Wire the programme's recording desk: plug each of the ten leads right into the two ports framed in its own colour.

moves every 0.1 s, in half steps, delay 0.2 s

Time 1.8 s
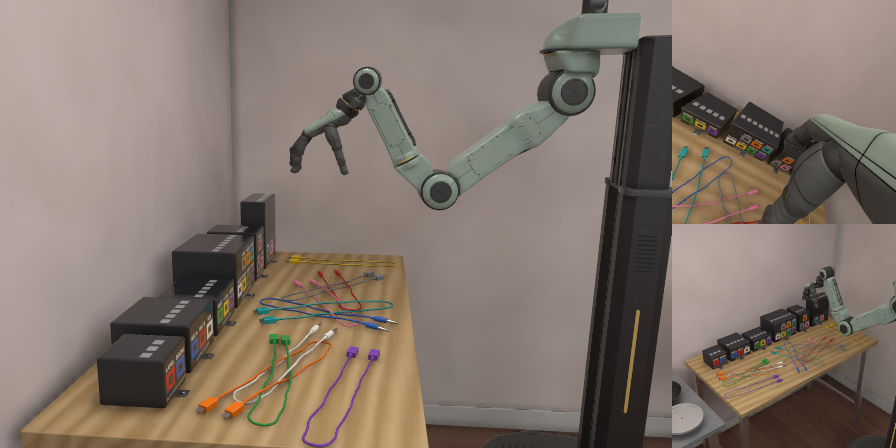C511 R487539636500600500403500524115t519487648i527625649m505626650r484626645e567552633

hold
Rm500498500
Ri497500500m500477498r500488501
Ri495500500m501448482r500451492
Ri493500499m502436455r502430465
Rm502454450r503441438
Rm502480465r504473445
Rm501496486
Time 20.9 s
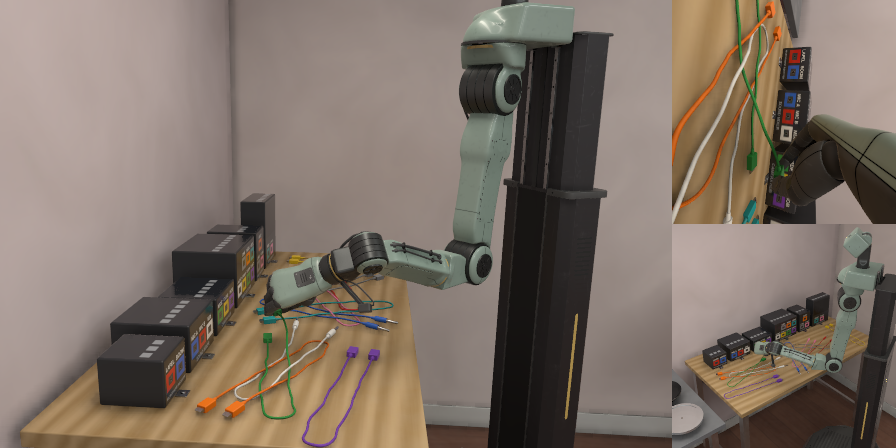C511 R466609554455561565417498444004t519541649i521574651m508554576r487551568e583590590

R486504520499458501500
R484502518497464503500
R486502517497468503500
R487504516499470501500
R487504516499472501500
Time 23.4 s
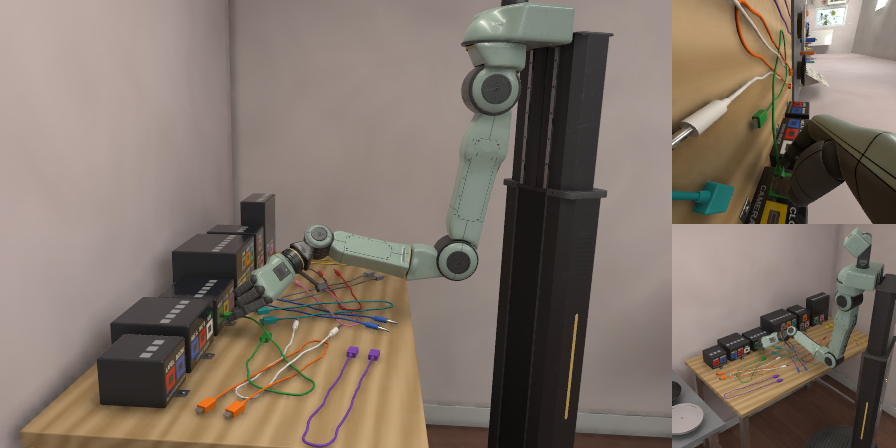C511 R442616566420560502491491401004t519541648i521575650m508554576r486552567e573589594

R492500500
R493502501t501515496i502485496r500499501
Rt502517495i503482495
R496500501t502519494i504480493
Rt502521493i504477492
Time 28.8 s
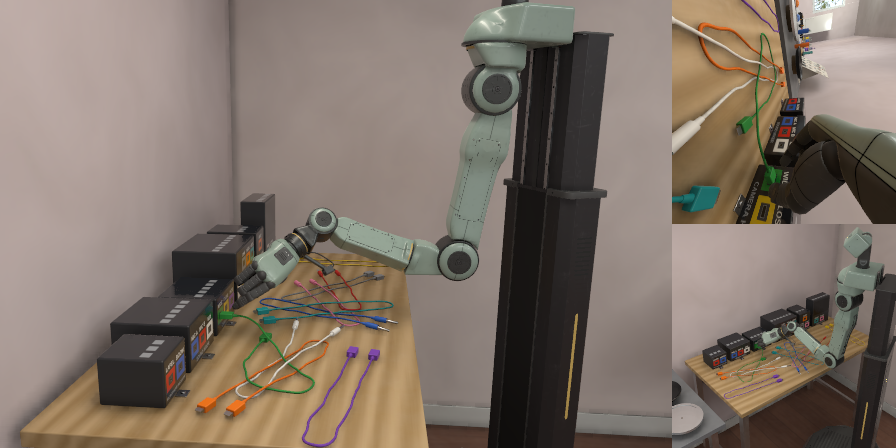C511 R446609569429569510478492403017t520531649i520581650m508553589r487548580e573589594

R509490520486550472500
R509492523483552472500
R510496524479554473500
R509496525474556475500
R507496527473556476500
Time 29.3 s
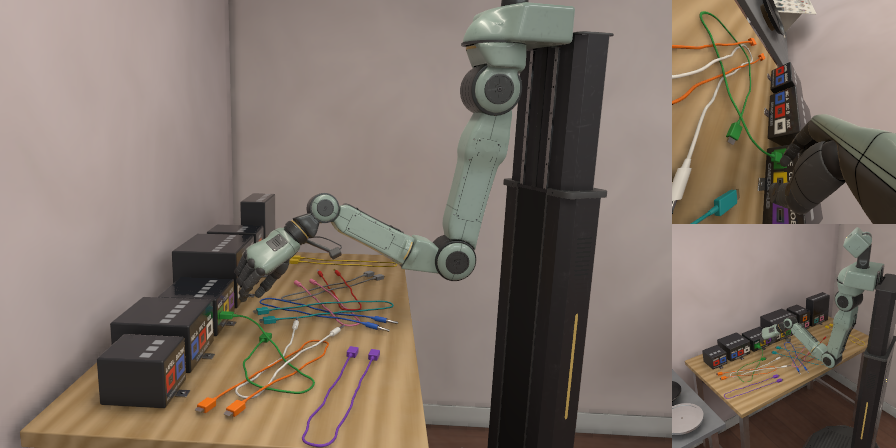C511 R451607576463589527432493427017t520531649i520581650m508553589r487548580e569588592

R507496530470556479500
R510498530467556485500
R510500530466556489500
R511500531466556492500
R513500530467556496500
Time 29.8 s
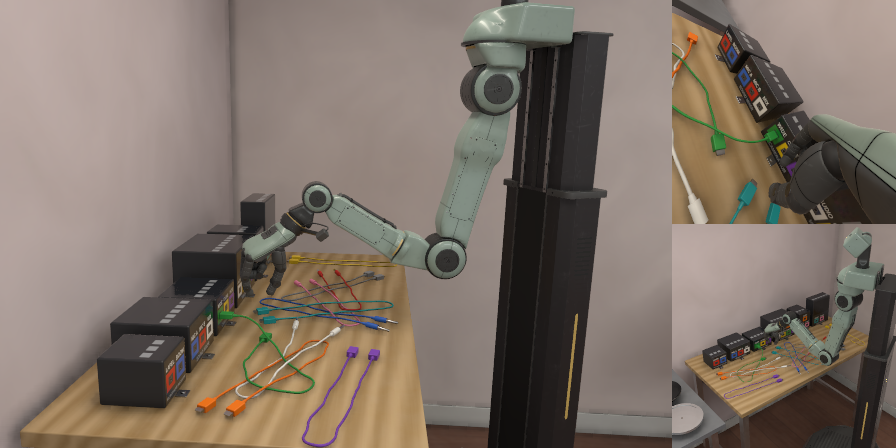C511 R454607582491599513405495470017t520531649i520581650m508553589r487548580e565587593

R514502531467556499500
R514502531466556503500
R517504531466556509500
R518504530468554513500
R518504530469556514500
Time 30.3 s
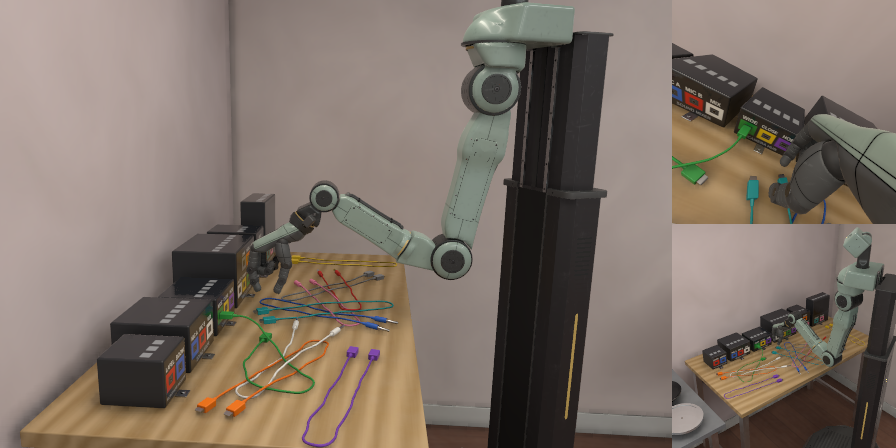C511 R458607590493598483403497525017t520531649i520581650m508553589r487548580e570588594

R518506527472556517500
R518508524473554521500
R520508523477552523500
R518508521480548523500
R514510517484542521500
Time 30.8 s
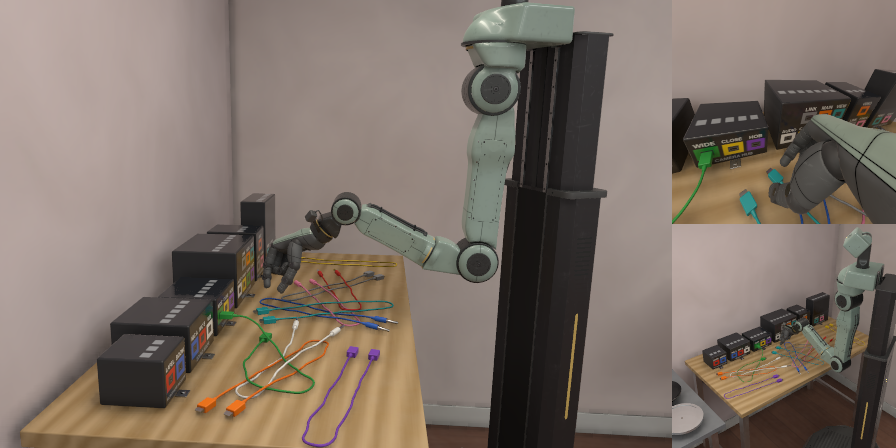C511 R462608597464587466430499571017t520531649i520581650m508553589r487548580e587590594

R511514511490536518500
R509520508492528514500
R506526506494516508500
R503522503
R500512500
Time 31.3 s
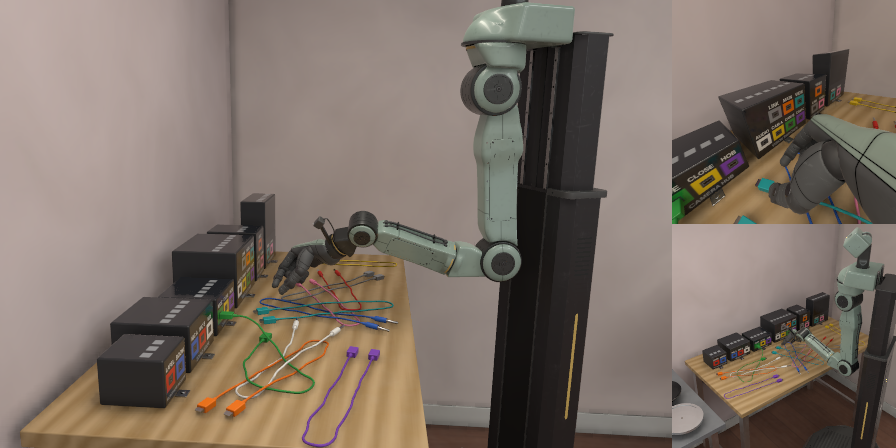C511 R464611601438573473461500592017t520531649i520581650m508553589r487548580e599589594

hold
hold
hold
R490504499
R482512496
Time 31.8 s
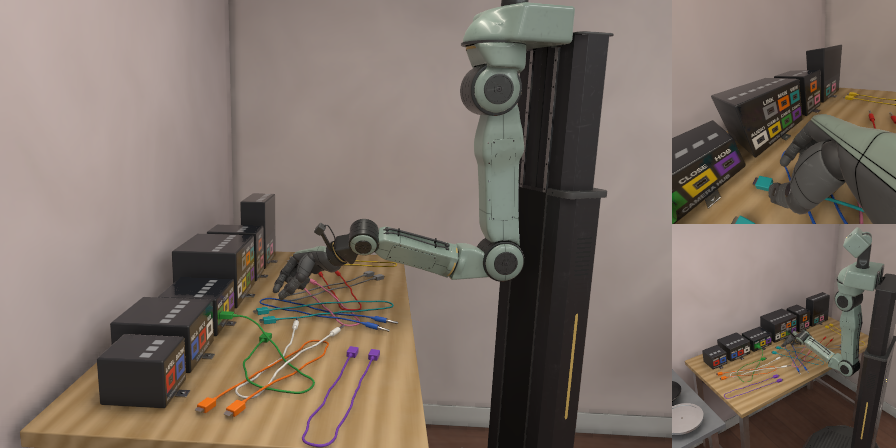C511 R465614602436572474463500593017t520531649i520581650m508553589r487548580e600589595

R475518492
R470520490501500501500
R470522490
R473524493
R482524496499500501500
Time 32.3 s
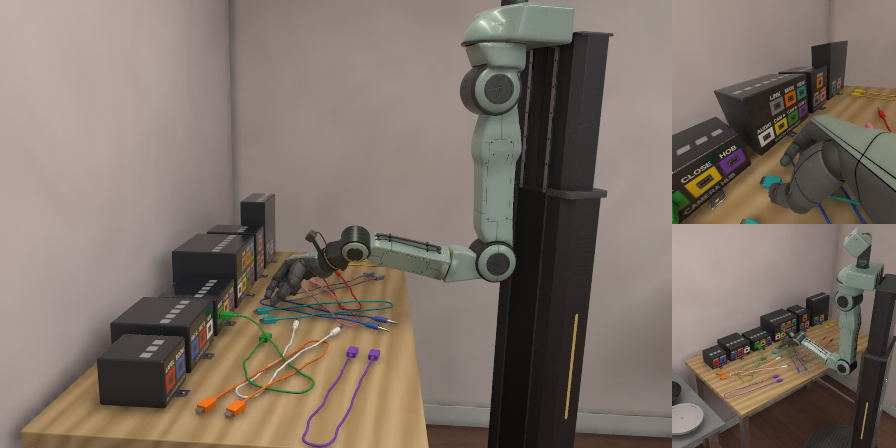C511 R458619600436572475463500593017t520531649i520581650m508553589r487548580e594590594

R490522496
R496518499
R500512500
R500506500
Rt499500500
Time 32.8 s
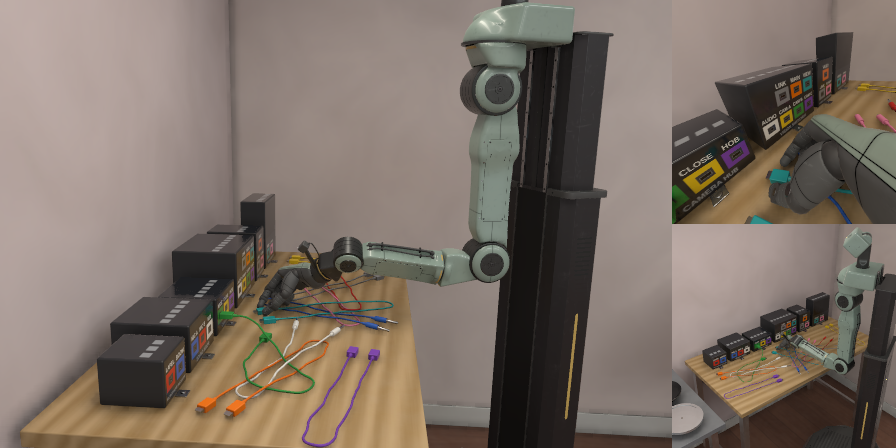C511 R455624599435572474463500593017t520531649i520581650m508553589r487548580e592590594

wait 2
R500502500t499503500i501496500
Rt499505500i501494500
R500500500
R500496500t499505500i500494500
R500492500t499504500i500495500
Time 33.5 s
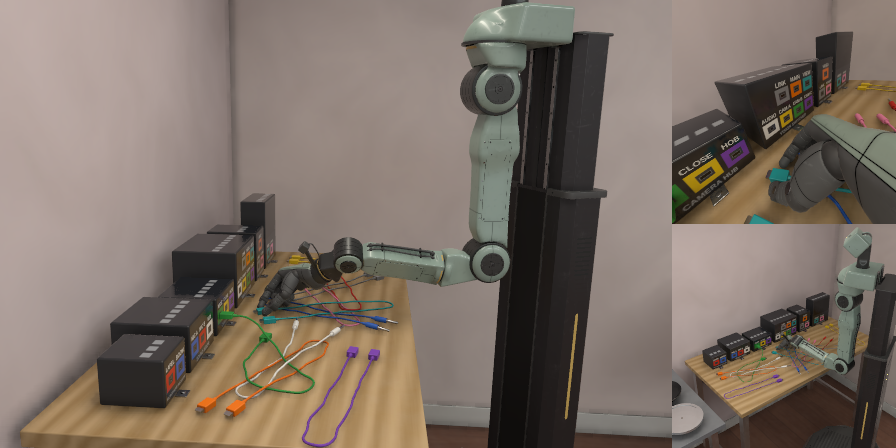C511 R455624599435572474463500593011t521535649i521576650m508553589r487548580e592590594

R500488500t499504500i500495500
R500484500t500503499i501497499
R500480500t501508497i502492497m500500498r500501498
R500476500t501513496i502487495m500500496r500500496
R500474500t502514496i502487496
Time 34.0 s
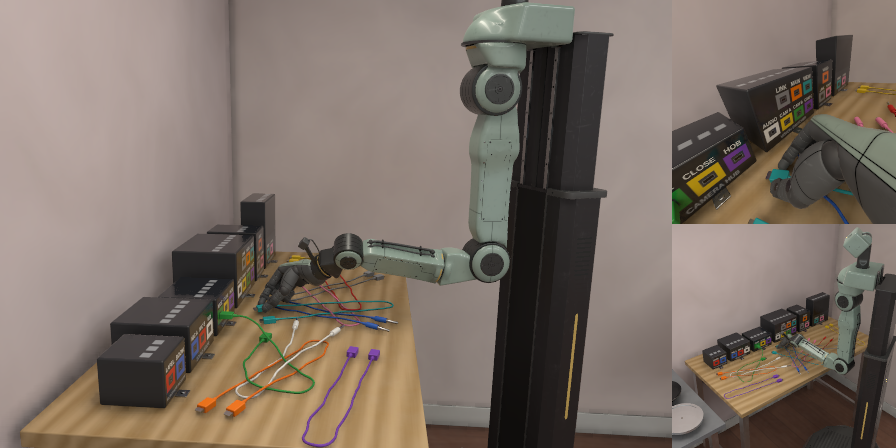C511 R455621599435572474463500593007t519537649i521573650m508553589r487548580e592590594

R500476500m500500496r500500496
R500478500m500500496r500500497
R500486500m500500496r500500497
R500490500m500500496r500500497
hold
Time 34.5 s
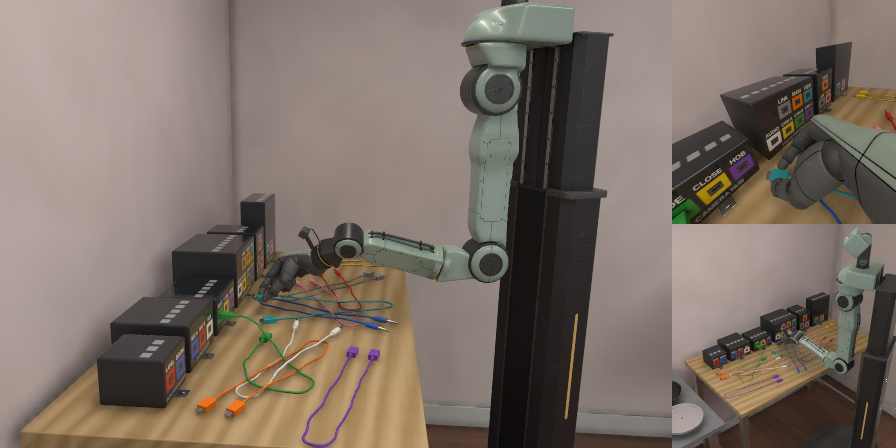C511 R455615599435572474463500593005t519538648i522572650m508553583r487548574e591590594

R500498500m500500496r500501497
hold
hold
R500482503500502500500t503516495i502485494m500501499r500501498
R501464504500506500500t503522493i503479492
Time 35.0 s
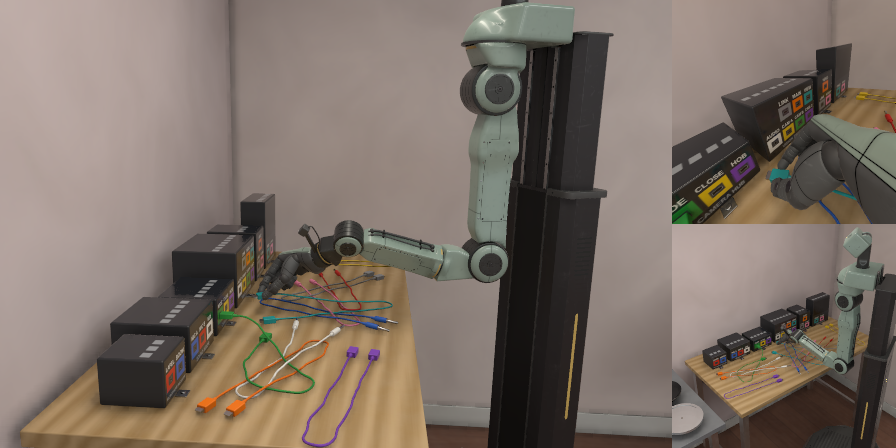C511 R455614599435572474463500593005t519538648i522572650m509553577r487549570e591590594

R501458510500520500500t503523492i503478491m500501499r499502499
R501464518500532500500r499502499
R504470535500540500500i504478492
R507478555500544500500
R507488581499536499500
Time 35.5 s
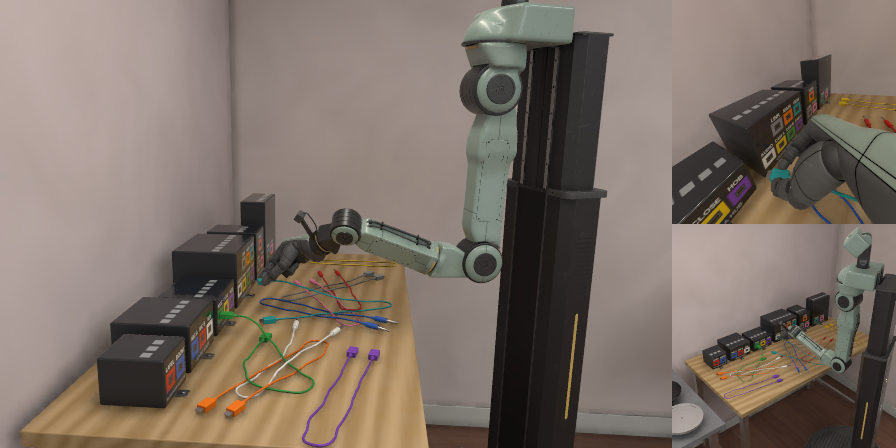C511 R455605603431571486480500598005t520539648i521571650m509554576r486552568e587590594

R510496600497526500500
R512502607499518501500
R513506609500512500500
R513508609500508500500
R513510609500506500500
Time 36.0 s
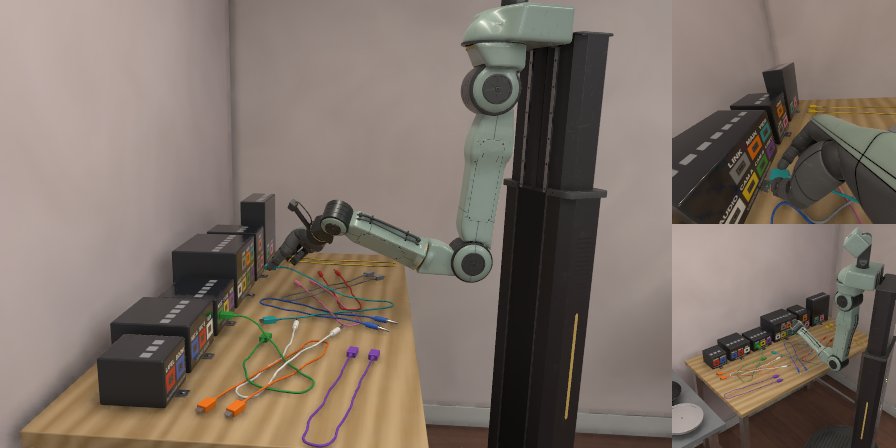C511 R458603628430571503506502600005t520539648i522572650m509554576r486552567e581590594

R513512609500506500500
R513512609499504501500
R513510609499504501500
R510510609t504523492
R510512609
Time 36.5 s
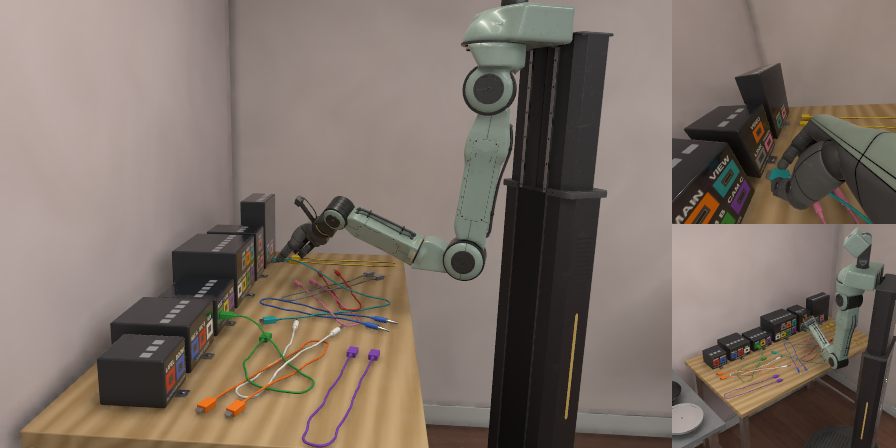C511 R461606662430571505511504599005t520539648i522572650m509554576r486552567e579589597

R509512610500502503500
R507514609499504501500
R504514609
R499516603500502500500
R492516591
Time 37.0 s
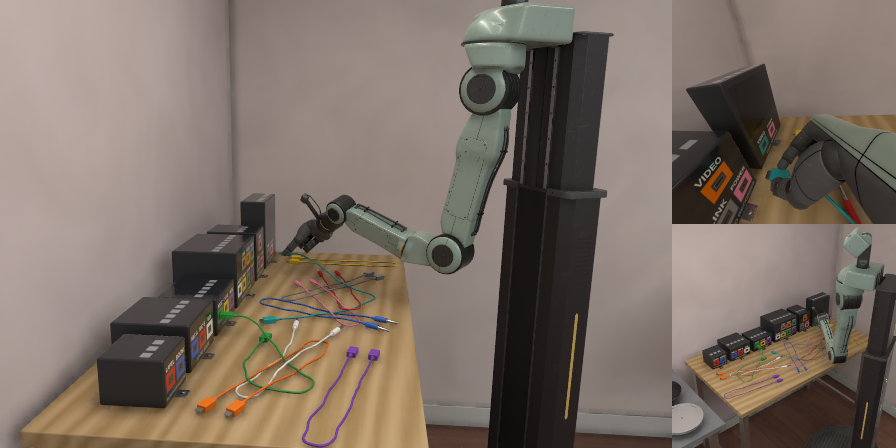C511 R463609689429571505512506599005t520539648i522572650m509554576r486552567e572588604

R478518565500502500500
R466518542
R466516520501502501500
R472510506
R486506500
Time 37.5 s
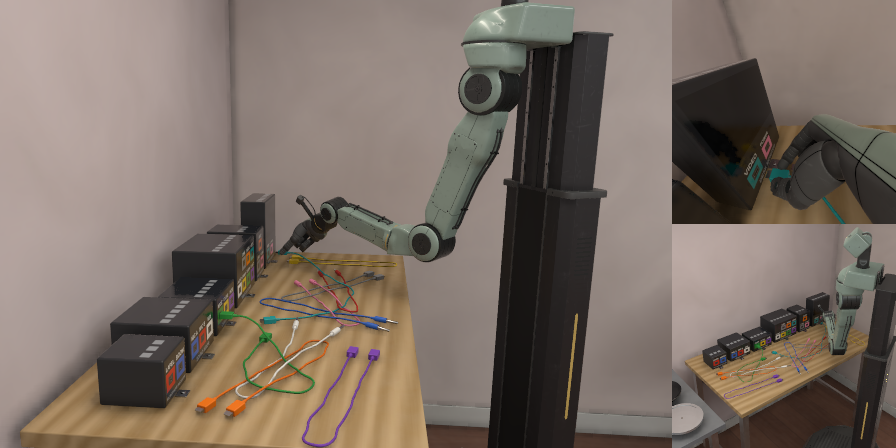C511 R456615708429570505513506599005t520539648i522572650m509554576r486552567e561583617

hold
hold
hold
R496498501503500497500
R492498503504500493500
R490498504
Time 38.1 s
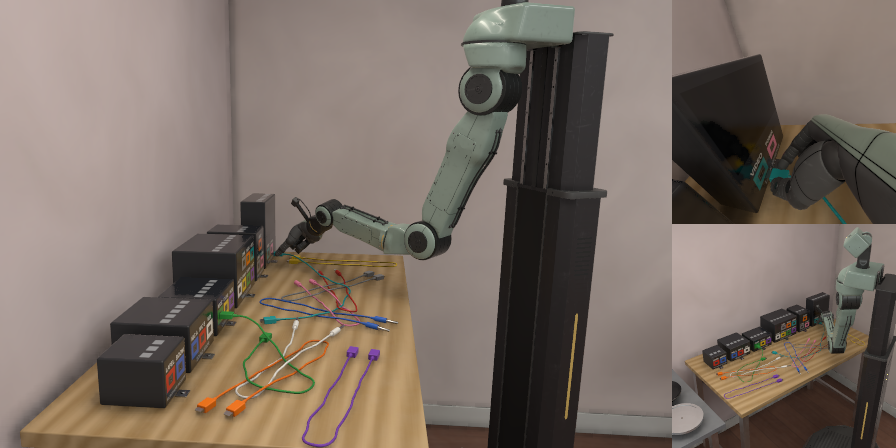C511 R455615708429570506513506599005t520539648i522572650m509554576r486552567e559583618

R490500501
R490500501
R493498501t505523492
R492498500
R492500500
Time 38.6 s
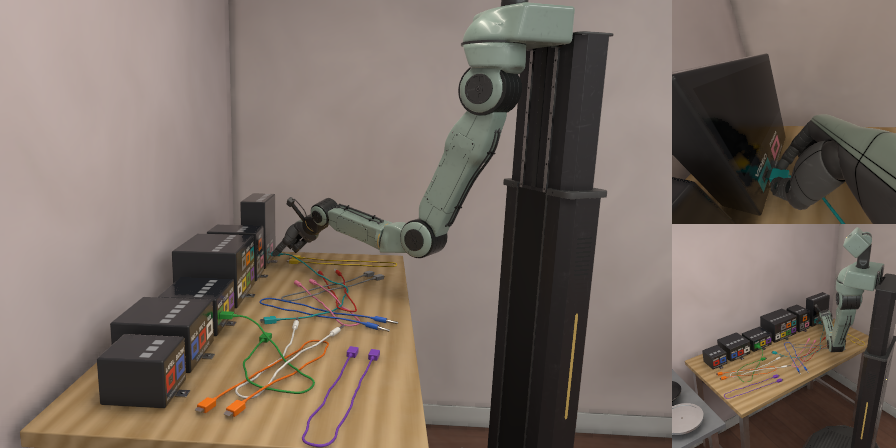C511 R452615708431572507514504599005t520539648i522572650m509554576r486552567e557582619

R492502500
hold
hold
hold
hold
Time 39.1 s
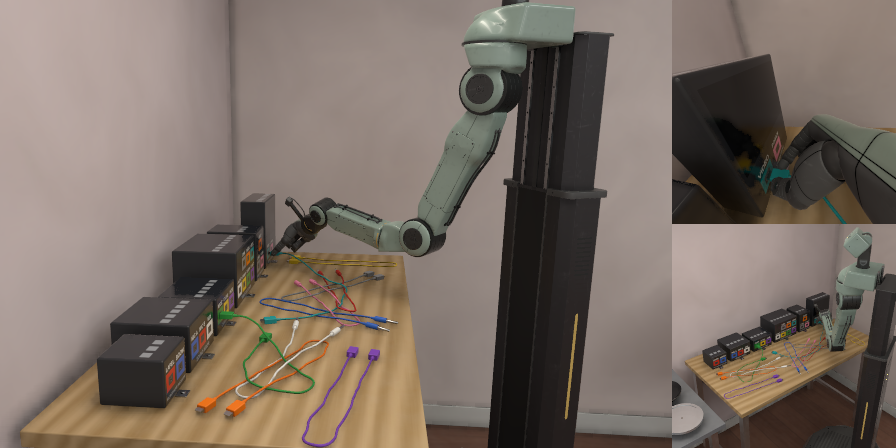C511 R451615708431572507514504599005t520539648i522572650m509554576r486552567e556581620

hold
hold
hold
R493502499499504501500t505527490i504474489
R490502499496510504500t506536485i506465483
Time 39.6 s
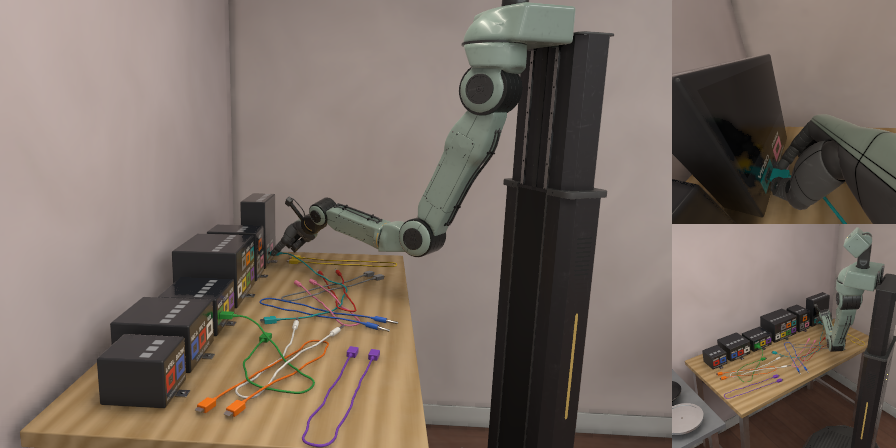C511 R451615708431572507514504599005t520539648i522572650m509554576r486552567e556581620

R489502500494510503500t507537483i507464482
R486504500493510501500t508538483
R483504500490510501500i507463482
R482504501490508501500
R480504500492508503500
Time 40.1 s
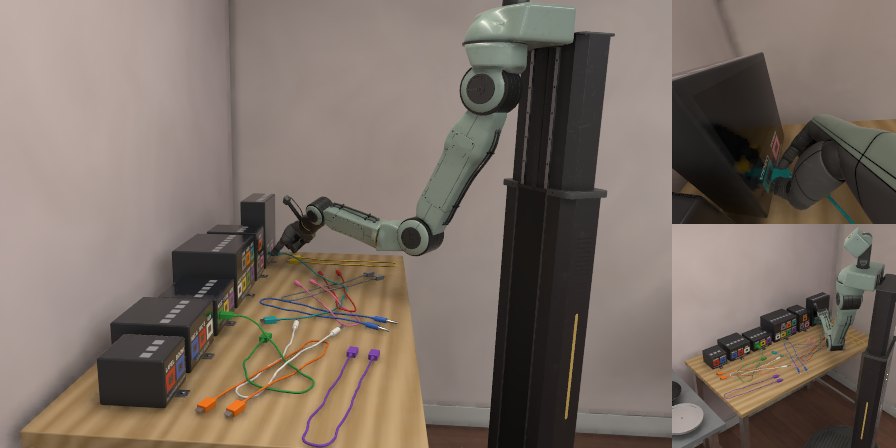C511 R451615708431571509522509597004t518540648i522572650m509554576r486552567e555581620

R480506500493508501500
R479506501494504500500t507536484i507462481
R479506504
R477506506499500501500
R477508503
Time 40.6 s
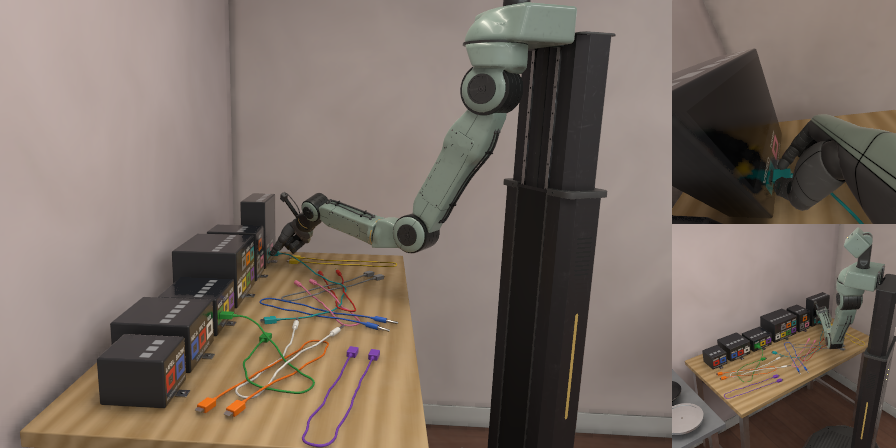C511 R450615709431571509528515595003t514541647i522572650m509554576r486552567e552579621

R479508501500500500500
R479510499
R480510497
R482508496
hold
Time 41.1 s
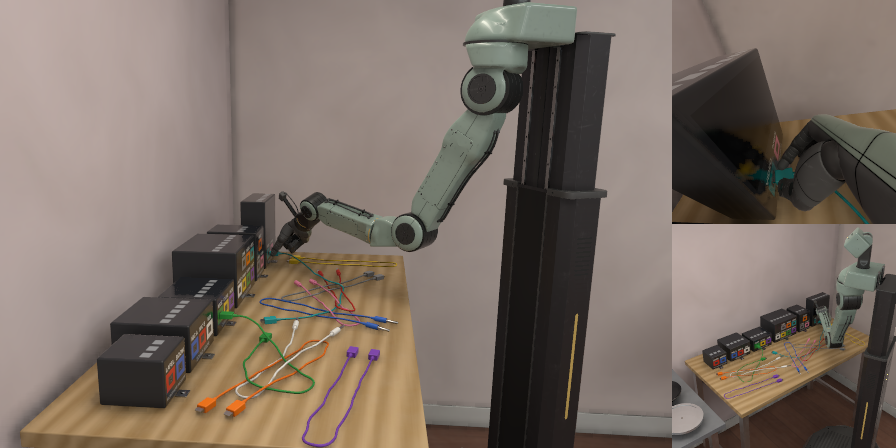C511 R449615709431572509529516595002t510543646i522572650m509554576r486552567e551579622

R482508499501498501500
R489508497510488499500
R496506499518480499500
R499506499518480499500
R500504497516484499500
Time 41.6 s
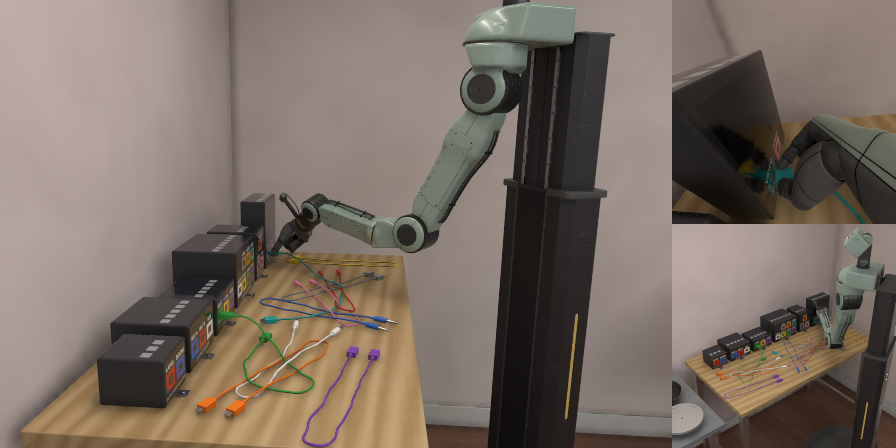C511 R449615709431572509523511597002t511542646i522572650m509554576r486552567e552579621

R500504497
Rt508535485
hold
hold
R506504497t507531487i506465483
R514504497t506528489i505468485
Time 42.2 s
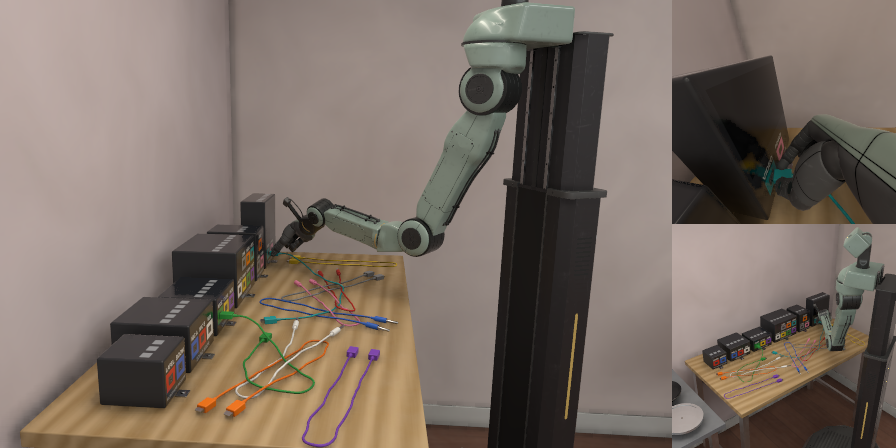C511 R450615709430571509515502599003t514542647i522572650m509554576r486552567e555581620

R518504496t505526491i505470487
R518502496t505524491i504472488
Rt507524492i504474489
Rt509524492i502478491
R500500500t508509497i499493497
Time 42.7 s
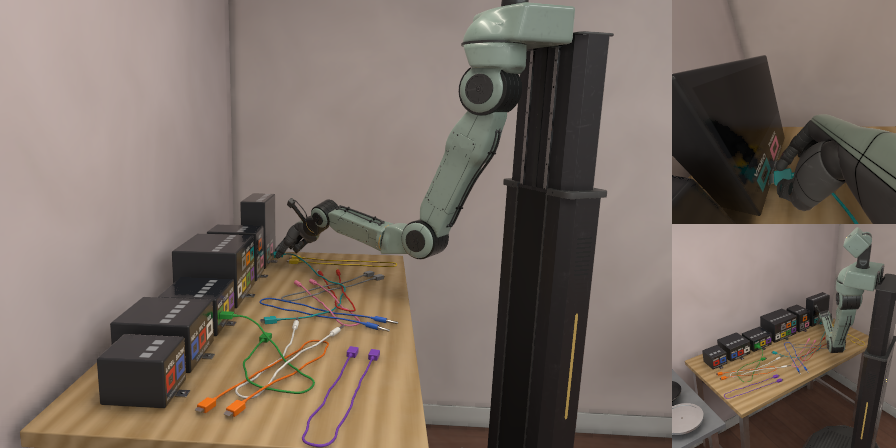C511 R453615708430571509515502599000t511545646i527563648m509554576r486552567e558582618

Rt510511497i501491496
Rt508491505i497512505m499498514r501496512
Rt507495505i497509505
Rt507497504i498507504
Rt503503501i500499501m500501503
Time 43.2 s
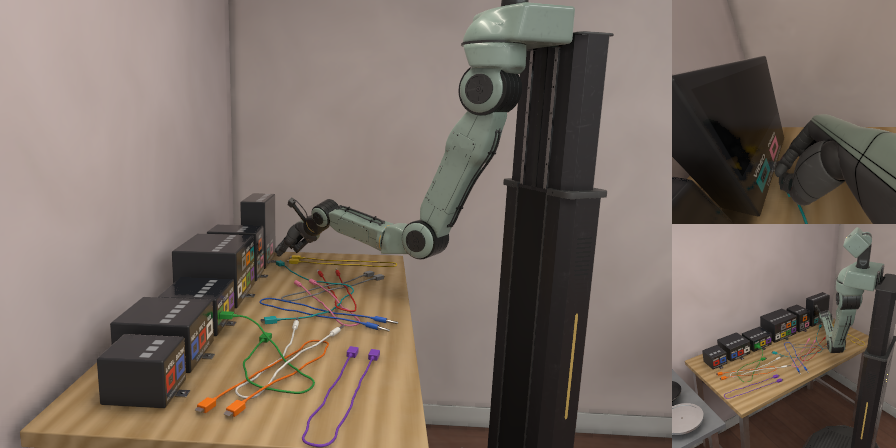C511 R453615708430571509515502599000t513549646i523561648m508552583r487549574e558582618

R503500497500504500500t501504499i500496499
R506496494500508500500t502513495i502487495m500500497r500501498
R503496494500506500500t502518493i503482493m500499496r500500496
Rt501510497i501491497m500500496
Rt501501500i501499500m500500496r500500497
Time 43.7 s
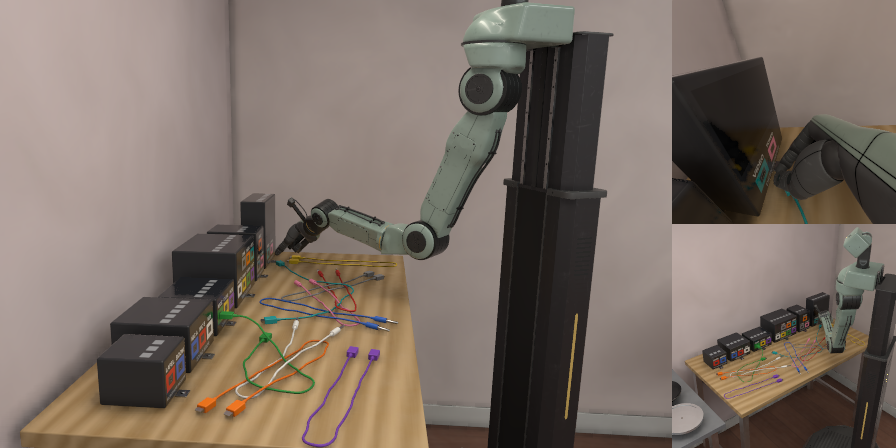C511 R454615708431571511518502598000t519549648i522563650m508552588r487549578e558583617

Rm500500497r500500497
Rt501498500i500502500m500499499r500500499
Rt500490500i498510500m500500503r500500503
Rt500484500i498516500m500500506r500500506
Rt500485500i498515500m500501505
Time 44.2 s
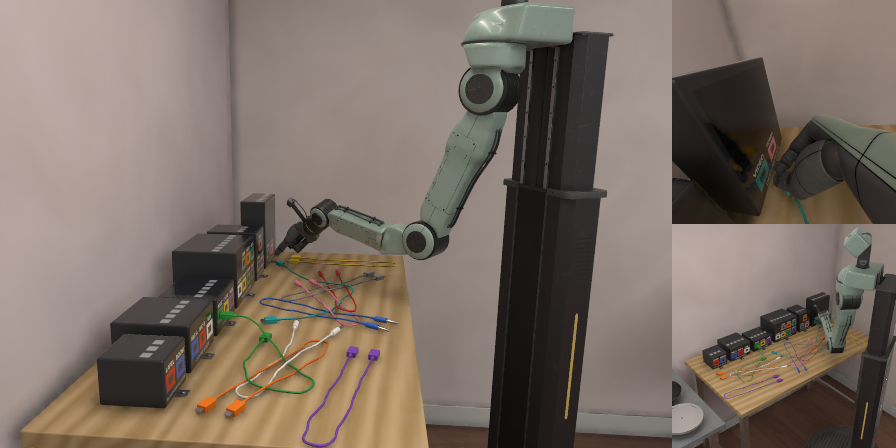C511 R454615707431571511519502598000t519547648i523565650m508552584r487548574e558583617

hold
hold
hold
R501498499
R507484499
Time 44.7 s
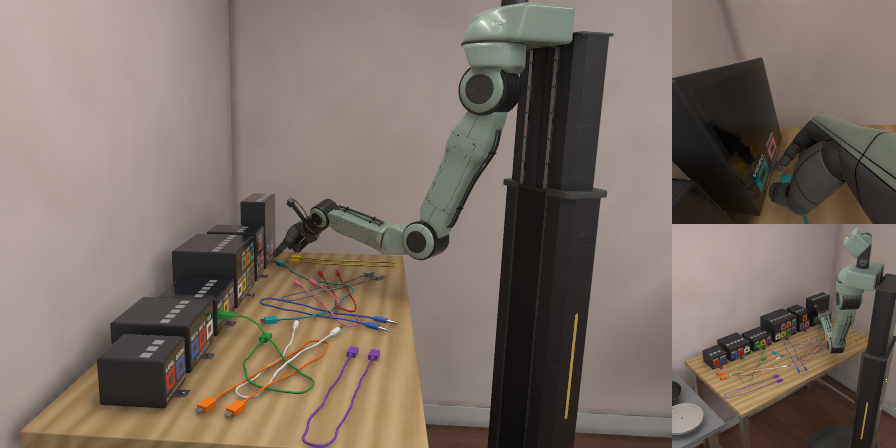C511 R454615707431571511519502598017t519531648i521581650m508553589r487548580e558583617

R516466499
R525454497499490493500
R534452497499478484500
R533464499500468477500
R527482501500460472500
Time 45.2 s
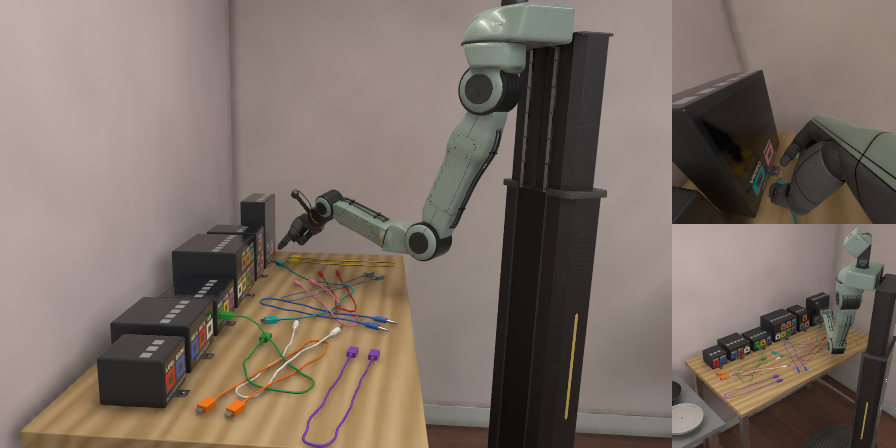C511 R458607707433574507514502599017t519531648i520581650m508553589r487548580e560583617

R523492503501454467500
R518496501504452465500
R514498500508450463500
R507500499511448466500
R503502497515450467500
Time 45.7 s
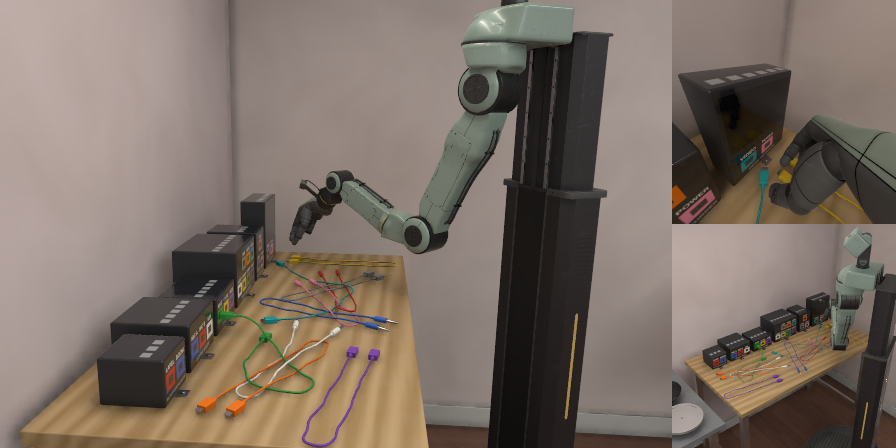C511 R466604706459590488474501596017t519531648i520581650m508553589r487548580e558581624

R501502499518450467500
R499502496521450470500
R497502494524450473500
R497502494527450476500
R496502493528450477500
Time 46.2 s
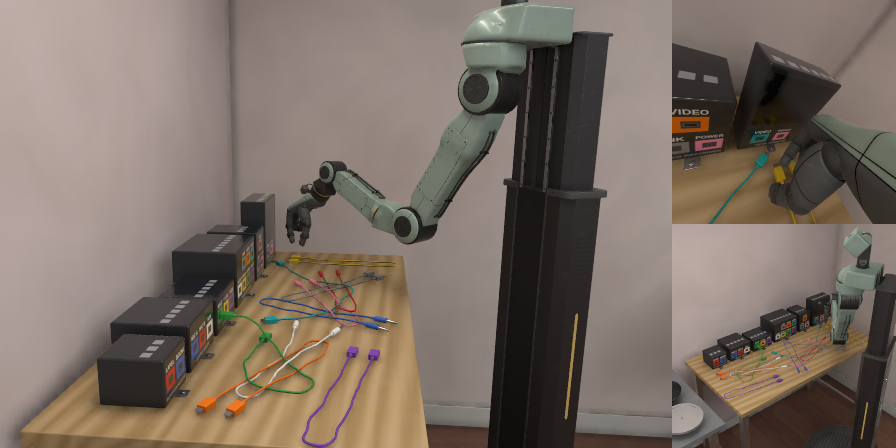C511 R468605705494600493432501573017t519531648i520581650m508553589r487548580e552576631

R494504492531450480500
R493504493534450483500
R493506493535450487500
R493506493534450491500
R493506493534450494500t500501500
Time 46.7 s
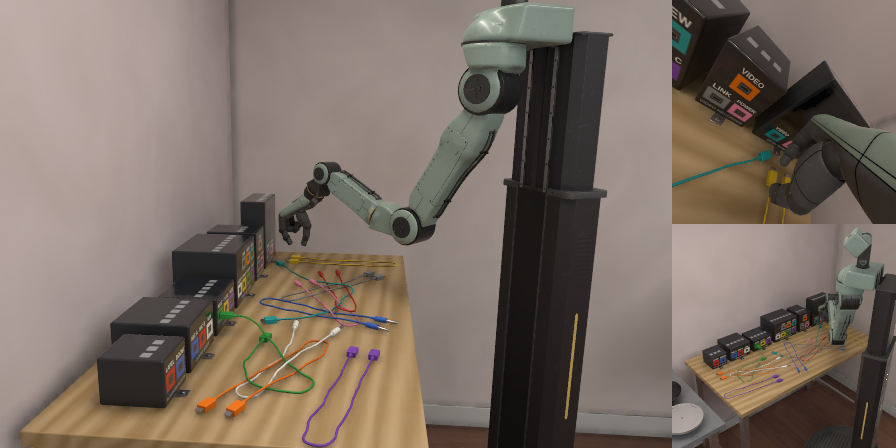C511 R467606705509595529404501528017t519531648i520581650m508553589r487548580e551577628

R492506494537450497500
R487506496537450503500
R483508497535450504500
R479510499535452507500
R477510500531456511500
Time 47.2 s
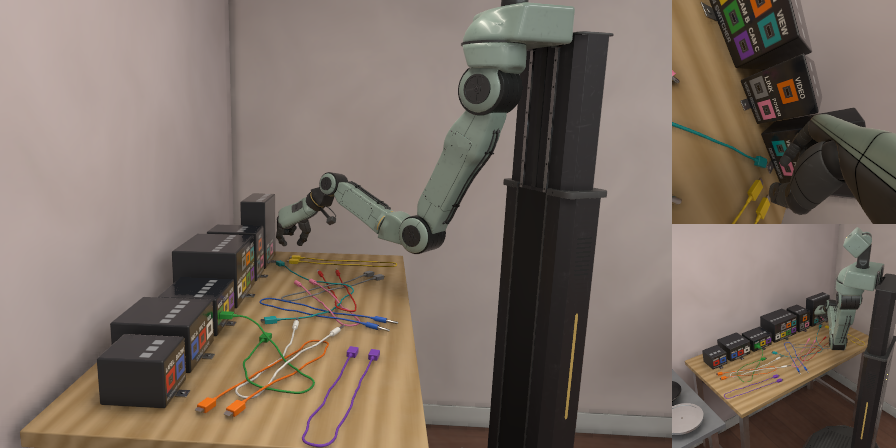C511 R464607705491581557401500485016t519532648i520581650m508553589r487548580e557580624

R480516500525462511500
R484520501521470510500
R489526500513478507500
R494528500506490503500
R499522501
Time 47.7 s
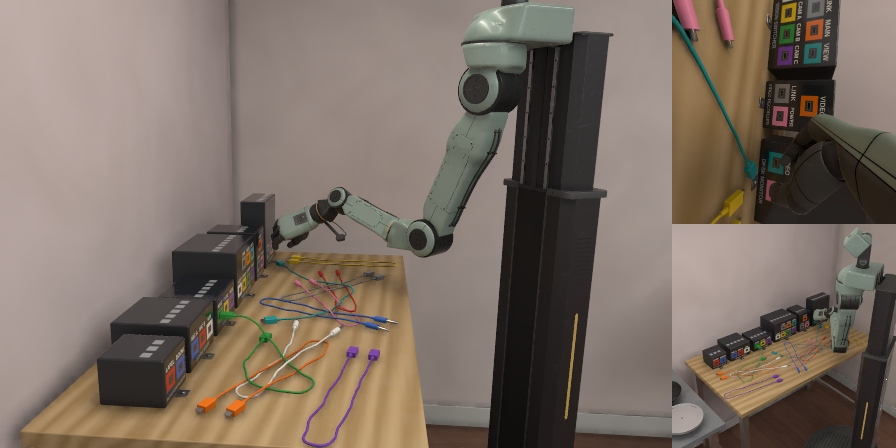C511 R456611705461562568413500450016t519532648i520581650m508553589r487548580e562582622

hold
R501502499
hold
hold
R497510503500498500500
R496520507501496501500
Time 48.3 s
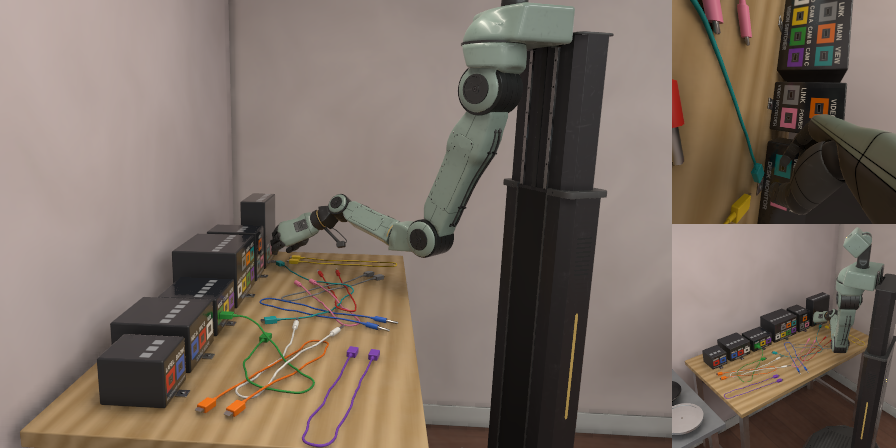C511 R456614705460562568414500449016t519532648i520581650m508553589r487548580e562582622

R496528510501496501500
R496532510500496500500
R497532506
R499526501
R500520500
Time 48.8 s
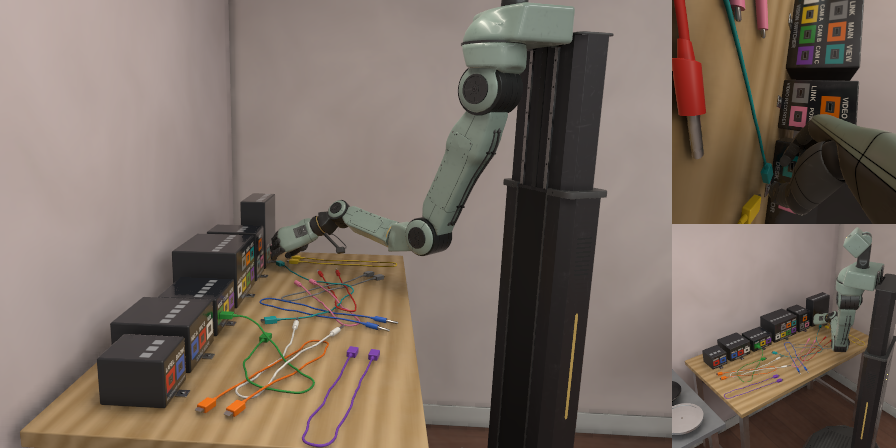C511 R455620707458561567415500447016t519532648i520581650m508553589r487548580e561582624

R500514500
hold
hold
R500502500i500499500
R500500500t500504500i500496500
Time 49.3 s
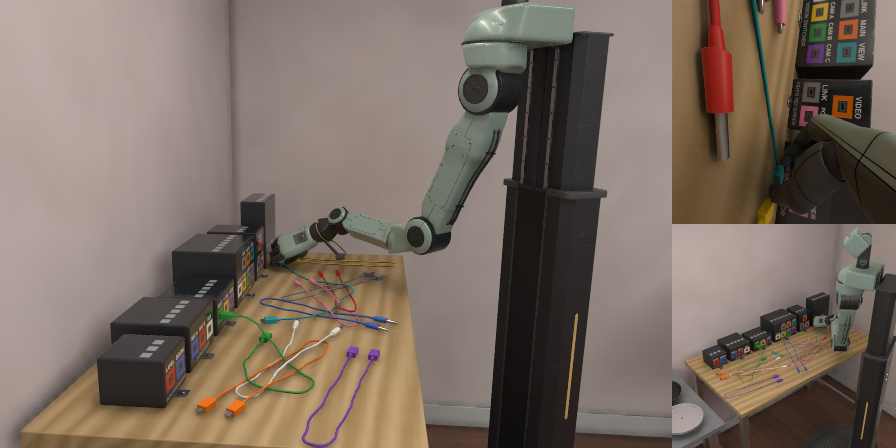C511 R455625708458561567416500446016t519532648i520581650m508553589r487548580e560581624

R500498500
R500496500i501495500
R501494499t500503500i501495500
R504492499t500503500i501495500
R507490499i500495500
R508492500t500500501i500497500
R511494500t500504499i500495498r500500499
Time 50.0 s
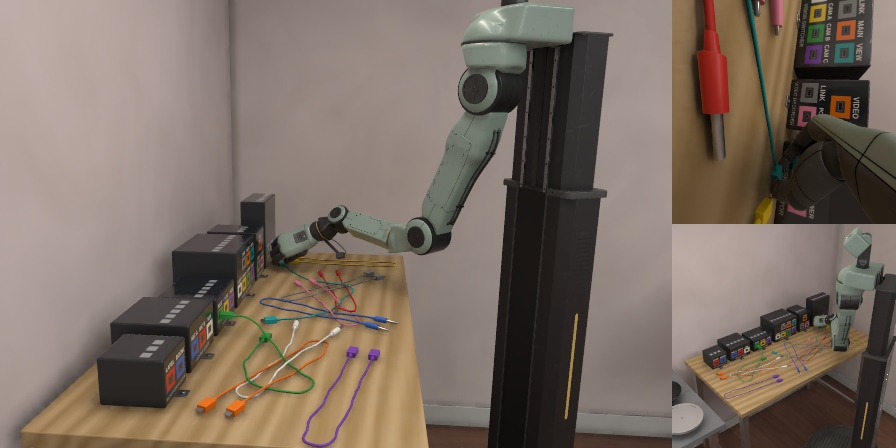C511 R455624707458561567416500446008t520537648i521575650m508553589r487548580e561581624

R513492499t501510497i502491497m500500496r500500497
R511488500t501514496i502488496r500500496
R508482500t501513496m500500496
R506476500t501513496i502487496m500500496r500500497
R503474500m500500496r500500497
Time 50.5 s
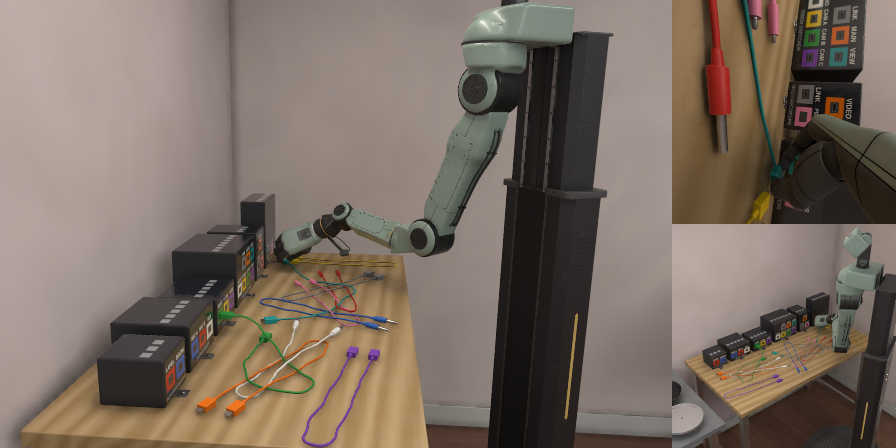C511 R459621707458561567416500446005t520538648i522572650m508553586r487548576e563582623

R501476499m500500496r500500497
R501480499m500500496r500501497
R500488500r500501497
Rm500500497r500501497
Rm500501497r500501497
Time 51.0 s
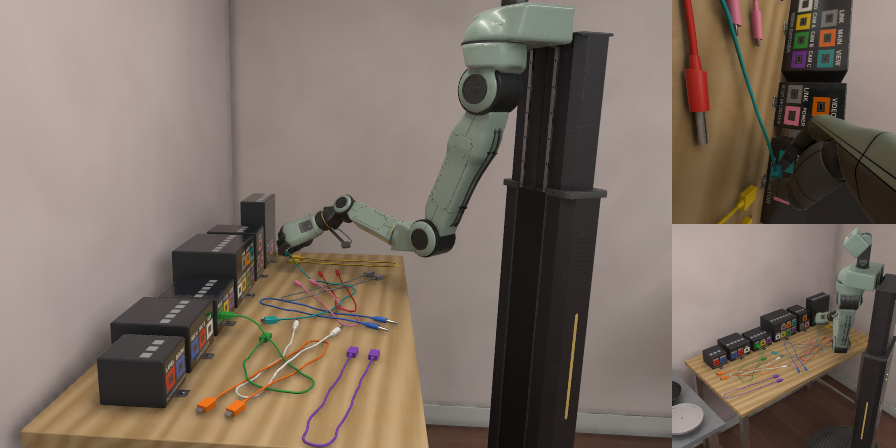C511 R459614707458561567416500446005t520539648i522572650m508553580r487549572e563583623

hold
hold
R500498500m500500499r499502499
Re499510501
R500498500e499518501
Re499524501
